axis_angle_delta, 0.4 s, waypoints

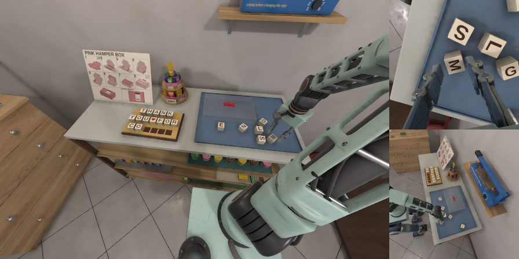R 404 -213 896, 4 -5 -100, 79 62 0, 43. Base. Camera -7 144 1431, 59 7 -81, 12 -99 0

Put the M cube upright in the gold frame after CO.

position: 0.3 -0.3 -0.4; rotation: -0.83 -0.39 -0.41 0.2
base: 0.0 0.0 0.0
